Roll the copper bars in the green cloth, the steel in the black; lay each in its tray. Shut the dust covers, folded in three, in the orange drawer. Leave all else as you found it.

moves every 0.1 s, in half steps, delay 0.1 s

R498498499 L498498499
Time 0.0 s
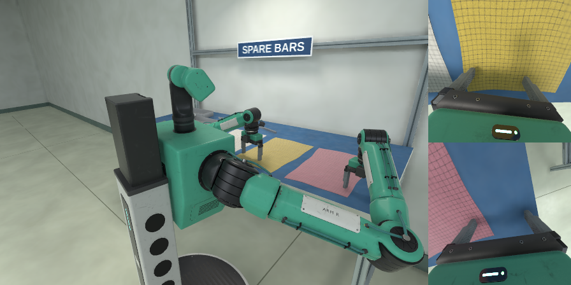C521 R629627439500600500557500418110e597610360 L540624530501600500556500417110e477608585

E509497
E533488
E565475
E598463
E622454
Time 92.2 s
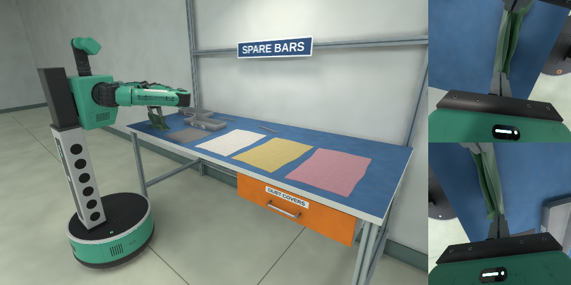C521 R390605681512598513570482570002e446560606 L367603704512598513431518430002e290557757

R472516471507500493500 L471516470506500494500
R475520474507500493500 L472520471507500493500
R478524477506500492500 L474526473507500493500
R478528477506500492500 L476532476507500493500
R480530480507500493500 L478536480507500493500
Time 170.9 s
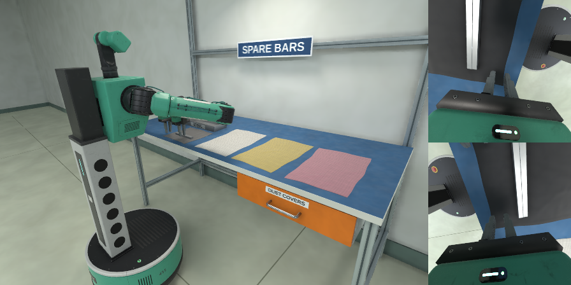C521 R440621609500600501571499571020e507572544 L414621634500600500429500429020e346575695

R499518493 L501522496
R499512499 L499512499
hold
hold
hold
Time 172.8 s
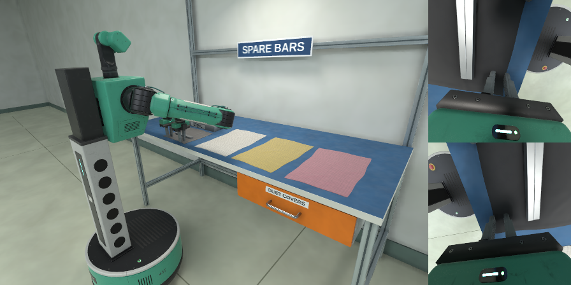C521 R439628607500600501571500571020e506575542 L415628634500600500429500429020e345578694

hold
R499506499
L500504500
R500504500
R501504501500500500497 L501504501500500500497
hold
R501504501500500500497 L500504503500500500497
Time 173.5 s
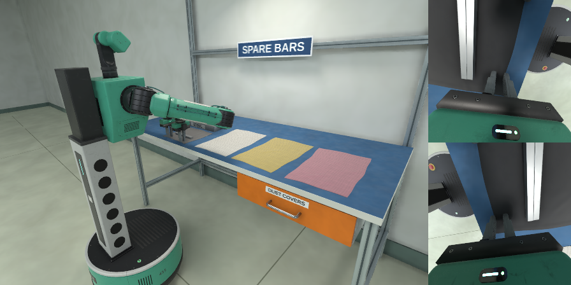C521 R439629607500600500571500571017e506575542 L415628634500600500429500429017e345578694

L501504504
R501502501500500500497 L501504501500500500497
R503504503 L501504501
R501504501500500500497 L501504501500500500497
R501504501 L501502501
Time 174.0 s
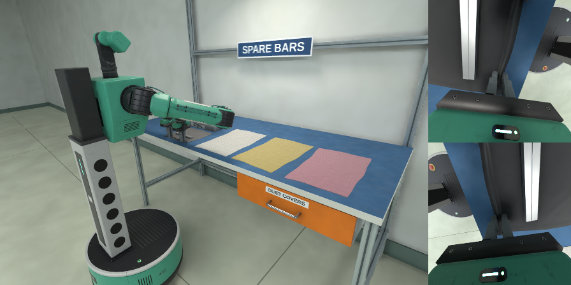C521 R440629608500600500571500571006e506575542 L416628635500600500430500429007e345578694

R501504501500498500497 L501504501500500500497
L501504501
R501502499
R501504499
hold
hold
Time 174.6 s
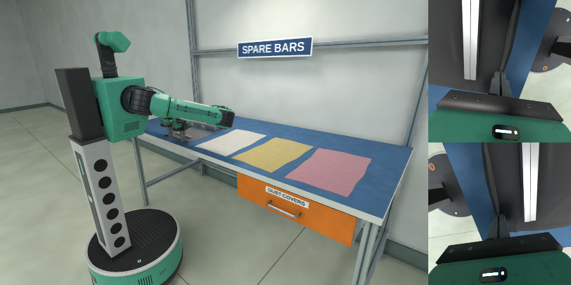C521 R440629609500600500570500571002e506575542 L416628635500600500429500429002e345578694

R500504500
hold
L499504501
hold
L500504500
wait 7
L500506500
hold
hold
L497504500
hold
hold
hold
hold
hold
L500506500
hold
L499504499
hold
hold
hold
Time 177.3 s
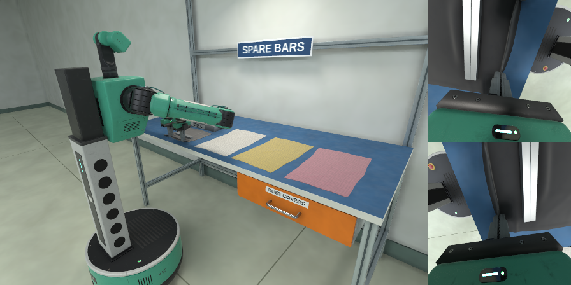C521 R440629609500600500570500571002e506575542 L417628635500600500429500429002e345578694

hold
hold
hold
hold
L499506499
hold
hold
L499504499
hold
hold
hold
hold
hold
hold
L499506499
hold
hold
L499504499
hold
hold
hold
hold
hold
hold
L499506499
hold
hold
L499504499
hold
hold
hold
hold
hold
hold
hold
L499506499
hold
hold
L499504499
hold
hold
hold
hold
hold
hold
L499506499
hold
hold
L499504499
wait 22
R500500500499502501500 L500502500499500501500
R501494501496502501500 L501496501496500504500
R503488503494500503500 L501490501494500506500
R503480503494500506500 L501484501494500506500
R503476503494500506500 L503480503496500507500
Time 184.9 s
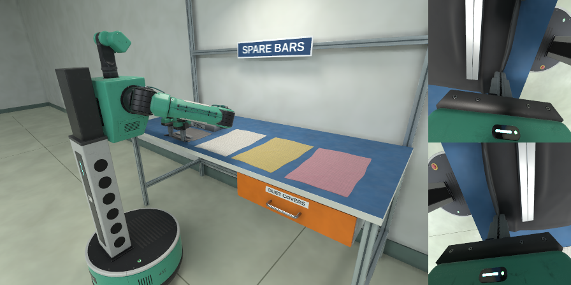C521 R441626609497600496571505571002e506574543 L417626636497600496430495429002e346577694

R504478504494500506500 L504480504496500507500
R507480507493500507500 L506482506493500507500
R508482509491500508500 L507484507491500508500
R508484509490500510500 L508484509490500510500
R508482509491500508500 L508484506491500508500
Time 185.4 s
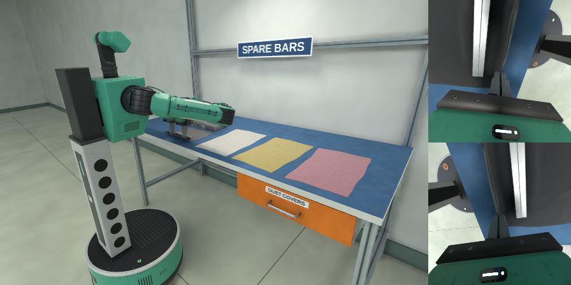C521 R443621612490599489570515570002e507572545 L419622638489599489430484430002e348575694

R510482510491500508500 L507486507491500508500
R510484510491500508500 L508488509491500508500
R510488510491500508500 L510490510491500508500
R511490511493500510500 L510492510490500510500
R513492513491500511500 L511492511490500510500
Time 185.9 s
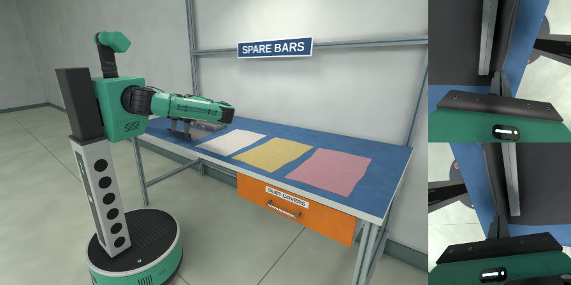C521 R446617615481596481568527568002e506570547 L422619641480596480432472432002e351574694

R513494513490500510500 L511494511491500508500
R513494513490500510500 L511496511490500510500e516490499
R513496513490500510500 L510496510490500510500e518484499
R513500513490500510500 L510498510490500510500e516486499
R511504511490500510500 L510502510490500510500e517488497
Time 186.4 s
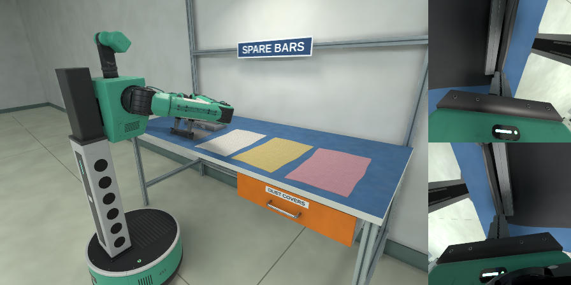C521 R450617619472592471565540565002e505571550 L425618644471591471435459436002e354572694

R511506511489500511500e494496517 L510504510489500511500e520496495
R511506511489500511500e497488520 L510506510489500511500e517504492
R511506511490500510500e494490520 L508506509490500510500e518502493
R510508510490500510500e494496520 L507508507490500510500e518496493
R508512509490500510500e491502520 L506510506490500510500e521494493
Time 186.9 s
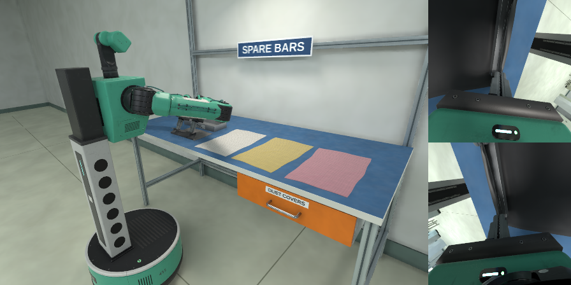C521 R454619623463584461560554559002e503569555 L428620647462584461440446441002e359571692

R507514507491500508500e490508518 L506510506490500510500e520496492
R506514506491500508500e491506517 L506510506491500508500e520494492
R507514504491500508500e493500518 L504510504493500507500e518494493
R504510504494500506500e494494517 L503508503494500506500e517494495
R503508503496500504500e496492513 L501504501497498506500e516492496
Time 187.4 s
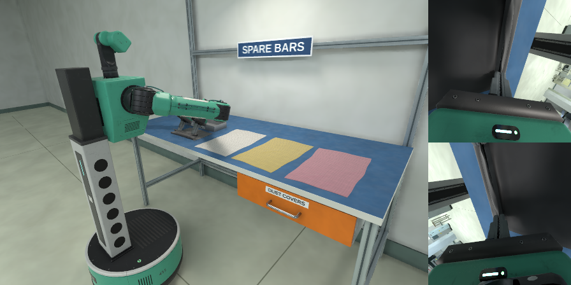C521 R456623625457578454555563555002e501569559 L430623649456577454445437446002e363569691

L500502500e513496496
R500500500 L500498500500500500500e506500497
L499498499e506502497
Le501502499
hold
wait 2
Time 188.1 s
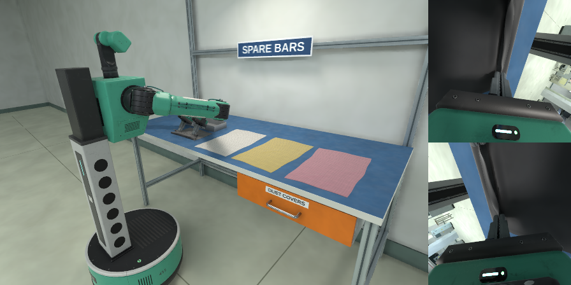C521 R456624625456577453555564554002e501569560 L430623649455577454446436446002e364568691

hold
R499498499500500500507 L499498499499500501507
hold
hold
hold
L500500500
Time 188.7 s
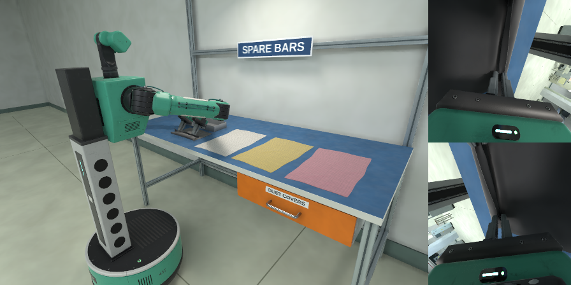C521 R456624625456577453555564554008e501569560 L430623649455576453446435446008e364568691

R503500503 L503502503
R508504509 L507502507
R513504513 L511502514
R515502516 L515502516
R517498517 L517498517
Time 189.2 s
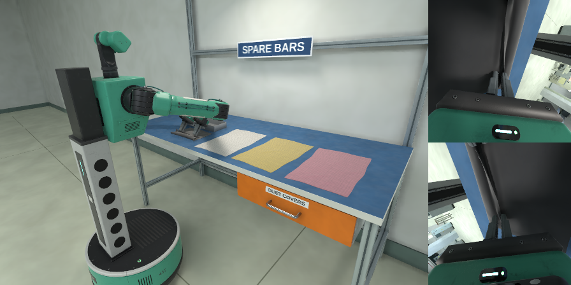C521 R459625628456577453554564554008e500569562 L433624652455576453447435446008e366569690

R520494517501500499500 L518494519503500497500
R518490516507500493500 L518492519509500492500
R515490516514500486507 L515490516514500486507
R514486517517500483500 L515486516516500482500
R517484517519500482500 L517484517517500480500e496470510
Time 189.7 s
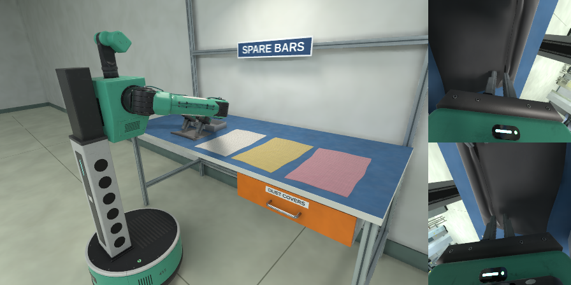C521 R464623633462584460559555559015e501566563 L438622658462584460441445441015e367565690

R518484519519500482500 L518484519519500482500e497470508
R520484517517500483505 L520484520519500482505
R521490519517500483500e506478497 L521490522519500482500
R520494520519500482500 L521496522519500482500
R518500519519500482500 L522502523519500482500
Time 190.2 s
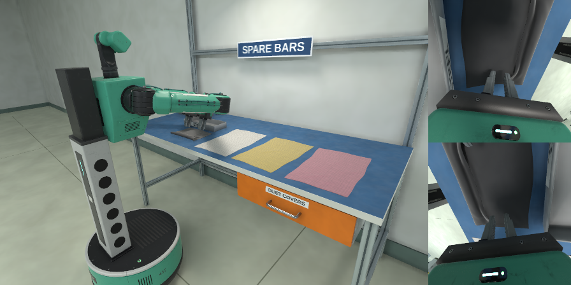C521 R469620639477594476567533567020e503559561 L444620664477595477433468433020e365559693

R520502520519500482500 L525504523519500482500
R520504520519500482500 L525504523519500482500
R518504519517500483500 L524504524517500483500
R517504517517500483500 L522504523516500482500
R514504514517500483500 L520504520516500482500
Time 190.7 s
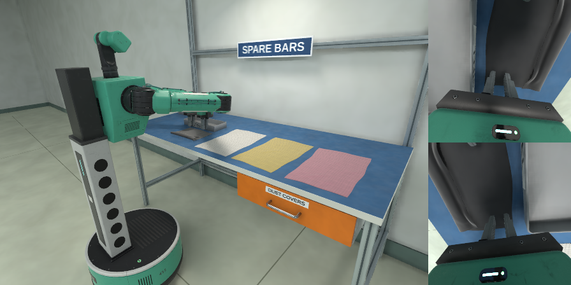C521 R475621645493600493570510571020e504558559 L451621671494600493430491429020e364557693

R511506511513500487500 L515506516513500487500
R510508510509500492500 L511510511509500492500
R507512504 L507512507
R501512501 L500512503
R499506499 L499506499
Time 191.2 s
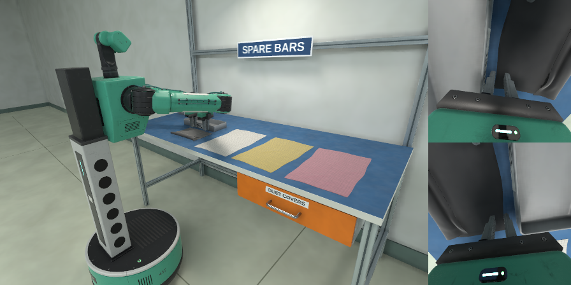C521 R477624647500600500570500571020e504559558 L454624674500600500430500429020e363558694

hold
L499498499
hold
R499500499 L499500499
R499506499 L496504496
R497512497 L494510494
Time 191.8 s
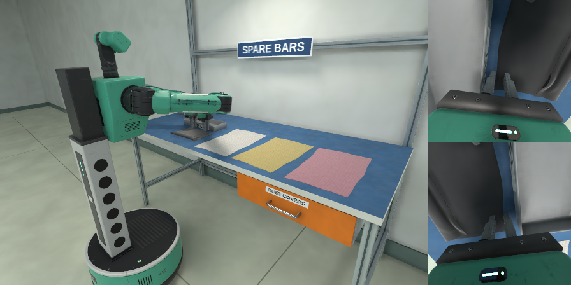C521 R477625647500600500570500571020e504559558 L453625674500600500430500429020e363559693

R496514496 L494514494
R496512496e497504506 L494512494
R496508496e499500504 L496506496
hold
R499498499
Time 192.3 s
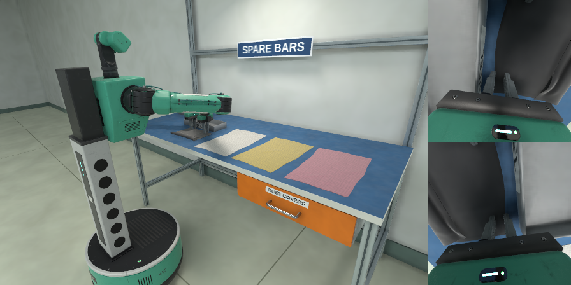C521 R476628646500600500570500571020e504560558 L453628673501600500430500429020e363560693

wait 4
R497498500
hold
hold
hold
L499500499
R499502499 L499502499
R499504499 L499504499
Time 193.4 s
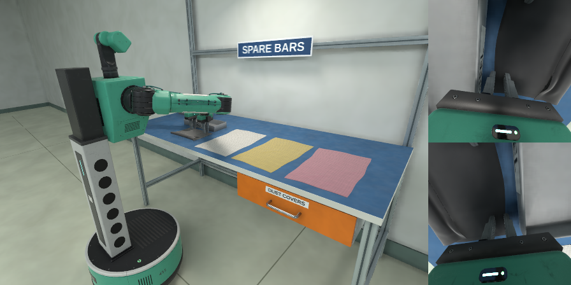C521 R476628646500600500570500571020e504560558 L453628673501600500430500429020e363560693

R499506499
R499506499
hold
L499506499
R497506497 L497506497
R496506496500500500496 L496506496500500500496
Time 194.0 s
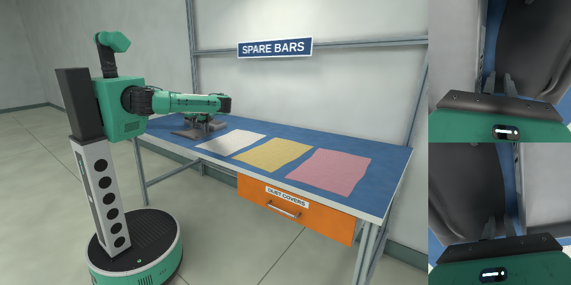C521 R476629646500600500570500571020e504560558 L453628673501600500430501429020e363560693

L496504496
R497506494499500501496 L496504496499500501495
R496506493 L496504496
R494504494500500500497 L494504494500500500497
R494504494 L493506496
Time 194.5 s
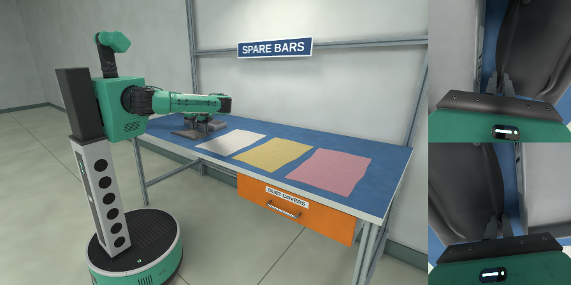C521 R476629646500600501570500571009e504561557 L452628672501600500430501429009e362560694

R494506494500500500497 L494506497499500501497
L494504494
R496506496497500500495
L497506497500500500495
hold
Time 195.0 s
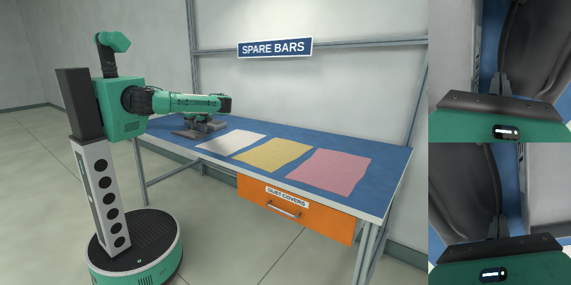C521 R475629645500600500570500571002e504561558 L451628671501600500430501429002e362560694

hold
R500504497
L496504499
hold
R497506497500500500500 L499504499
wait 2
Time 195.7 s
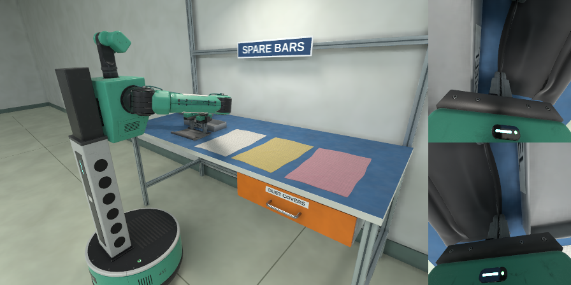C521 R475629645500600500570500571002e504561557 L451628671501600500430501429002e362560694

hold
R497496494 L496494496
R494484491 L493484493
R492470491 L492470491501500501500
R487462490 L487462490
R487460487 L485458487
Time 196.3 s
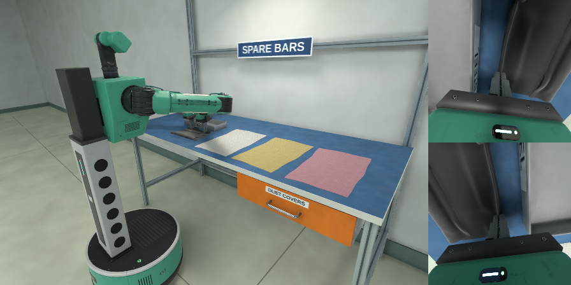C521 R474625644500600500570500571002e505558556 L450624670500600500429500429002e361558695

R486458486 L486458486
R485460484 L483460483
R482462481501500499500 L480460480501498499500
R479466478 L478464477503500497500
R476468476503500497500e506480492 L475466477503500497500e489480505
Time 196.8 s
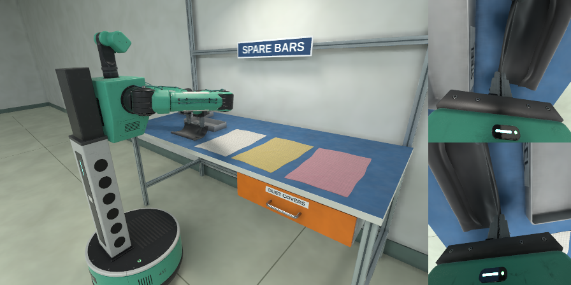C521 R470614640501600501570499571002e507554553 L446613665501600501430502429002e358553696

R478468477503500497500 L475466477
R478470477503500497500 L476468476501500499500
R476474476503500497500 L475472474504500499500
R475476474504500496500 L474476473506500497500
R472480471504500496500 L471480470504500496500
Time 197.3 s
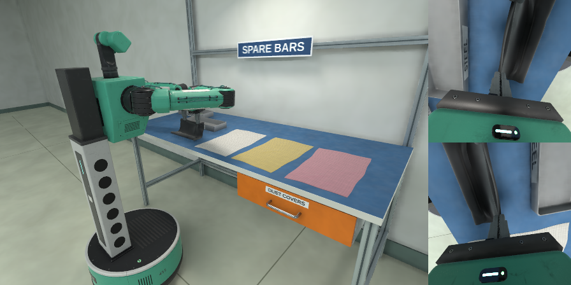C521 R464606633504600505570494571002e509549550 L439604659504600505430506429002e354549698

R471486470503500494500 L469484468506500494500
R469488468503500494500 L468488467506500494500
R469490468506500494500 L467490468504500496500
R471494470506500494500 L468494470504500496500
R471500470506500494500 L469498468506500494500
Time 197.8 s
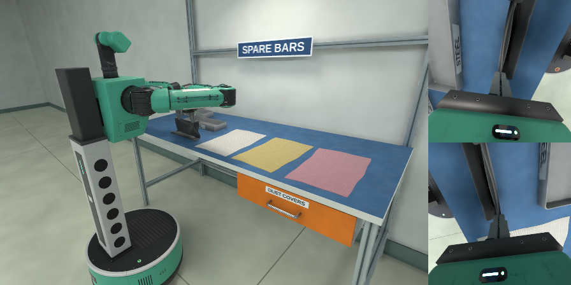C521 R456603625509599510570487570002e510548547 L431601650509599509431513429002e351548699

R471506470506500494500 L469506468507500493500e496498501
R472510471506500494500 L469510468506500494500
R472512471506500494500 L469512468506500494500
R472514471504500493500 L469514468507500493500
R474516473506500492500 L471518470509500494500
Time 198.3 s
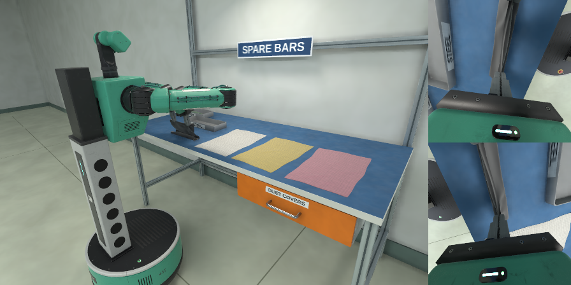C521 R448605617514598515569479569002e510550547 L423604641515598515432521430002e351548699

R473520476507500493500e499510504 L472524474507500496500
R478526477507500493500e497514506 L476528476506500494500
R480530480507500493500e496520507 L479532478507502493500
R482534481507500493500e494524508 L479534481507502493500
R483532483506500492500 L480534483507500493500
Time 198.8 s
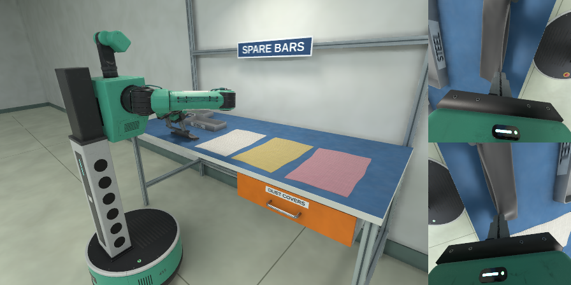C521 R442613611520595522567470568002e509555549 L417612635521595522433530432002e353554698

R483534483504500493500 L483536483506500494500
R485538484504500496500 L485540484504500496500
R489536489503500497500 L487538487504500496500
R492534491503500497500 L490536490
R494528491 L492528494501500499500
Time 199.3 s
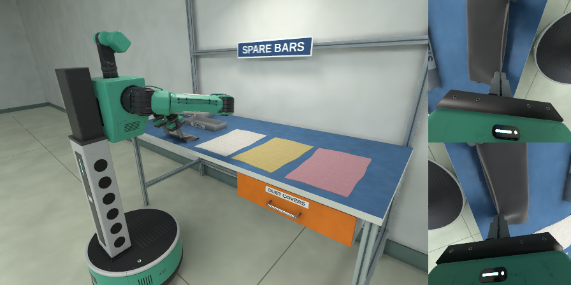C521 R439623607525593526566464566002e507562551 L413622631525593526434536434002e354562696

R494520494501500499500 L493520496501500499500
R497508497 L496510496e504502496
hold
R500500497
hold
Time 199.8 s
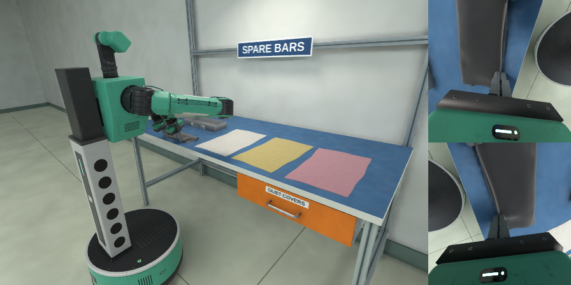C521 R438626606525593527566463566002e506564551 L412626630526593527434537434002e355564696

R499498499
R499498499500500500515 L499498499503500500515
R499498499500500500507 L499500499501500499507
L499500499500500500500
hold
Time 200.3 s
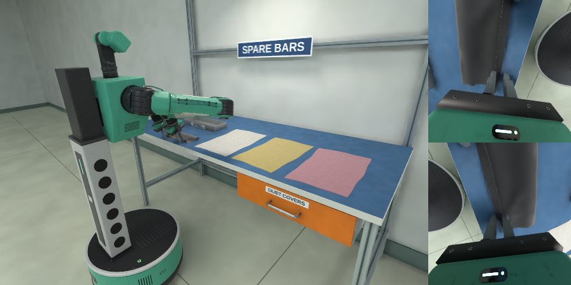C521 R438627606525593527566463566008e507564550 L412626630526593527435538434008e355564696

hold
hold
hold
R490498490 L490498490
R482496481 L482494481
R478486477497500503500 L478484477496500504500
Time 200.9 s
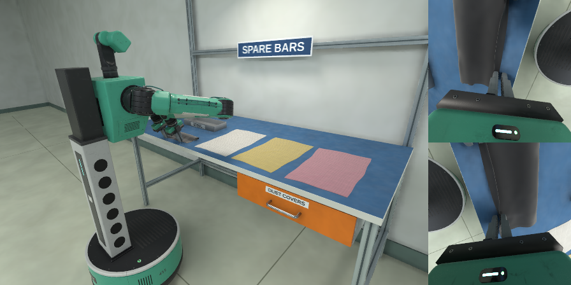C521 R436626604525593527566463566008e506565551 L410626628525593527434537434008e356564695

R480474480493500507500 L480474480491498508507
R499466487489500511500 L496470496487498513500
R520464495483500514512 L511468509484500515509
R533464502483500517500 L525470517483500517500
R540468501484500518500 L532474522483500517509
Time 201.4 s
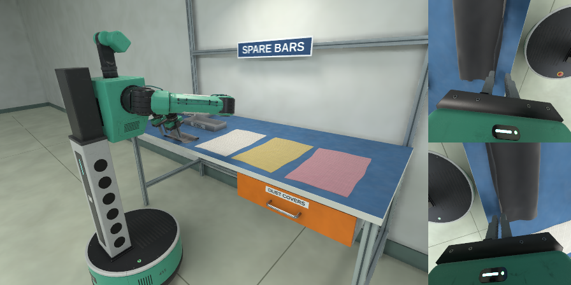C521 R438618602515598515569479570020e509559546 L411618628514598515431520430024e353559697

R544472499484500515500 L536478520484500513500
R544476496487500513500e515472452 L541482516487500510508
R545482492491500508500 L548492509491500508500
R548488489494500506500 L554500504494500506507
R548490487496500504500 L555502502496500504500
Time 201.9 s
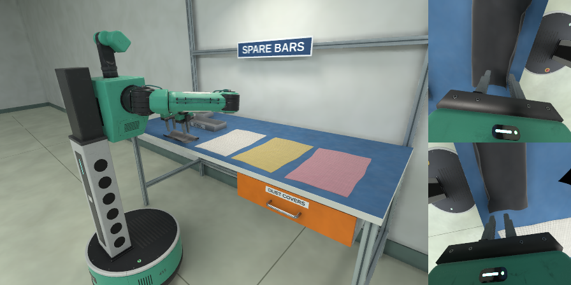C521 R451612601504600504570494571020e513552532 L424615632504600504430506429048e357557696

R545490486497500503500 L554502501496500504510
R544490488497500503500 L551502501497500503500e540496484
R544490491497500503500 L549502502497500503500
R548490489497500503500 L538504502
R551490489 L523506500497500500500
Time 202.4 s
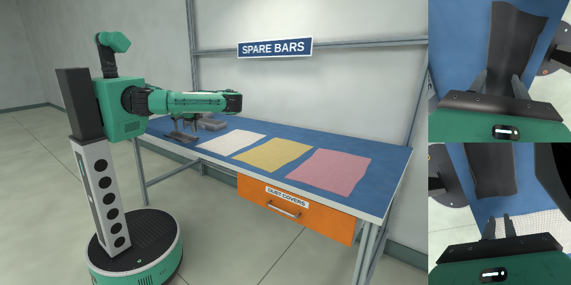C521 R465610598500600501570499571020e514551519 L438616633500600501430501429058e367557692

R547490491 L508510500
R543492492499500499500 L503512500
R537494495e500490480 L499512501
R527496496 L497508500
R514496497
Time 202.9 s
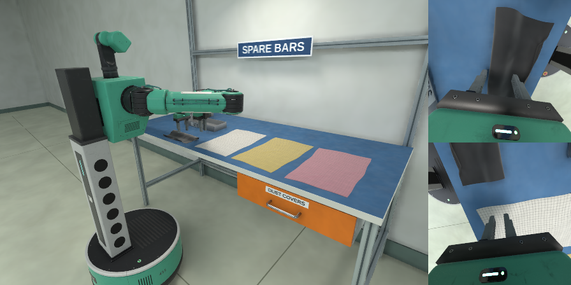C521 R476609596500600500570500571020e514548512 L439620633500600500430500429058e367559691

R503498500
R497498500500500500500
hold
R497498500
L499504501
L500510503
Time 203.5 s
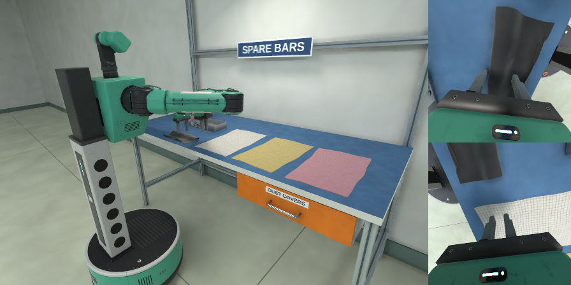C521 R477609596500600500570500571020e514548511 L439620633500600500430500429058e367559691

L500516503
L500518503
L499520501
L499520499
L499518499
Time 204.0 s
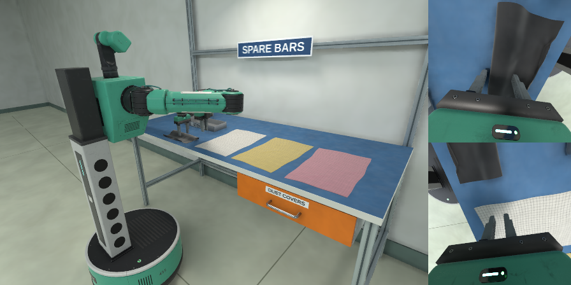C521 R477609596500600500570500571020e514548511 L440626634500600500430500429058e367562691

L499512501
hold
L497500500
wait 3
L499498499500500500494
hold
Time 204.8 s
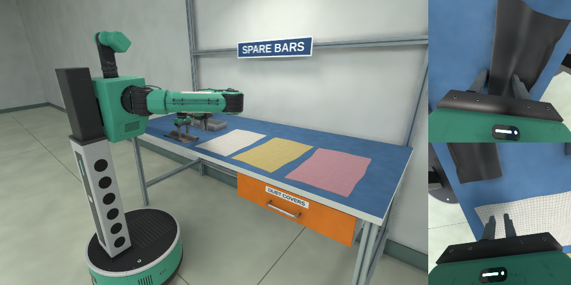C521 R477609596500600500570500571020e514548511 L440627634500600500430500429058e367563691

L499498501
hold
hold
L499498499500500500494
hold
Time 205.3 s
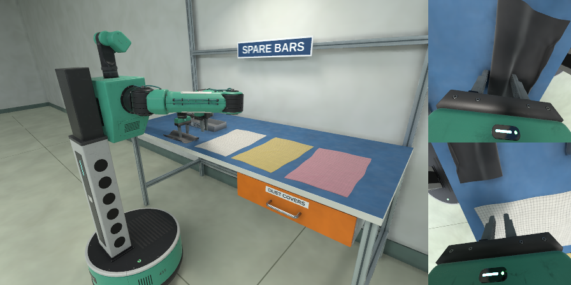C521 R477609596500600500570500571020e514548511 L440627634500600500430500429046e367563691

hold
L497498500500500500494
hold
hold
hold
L497498500501500499494
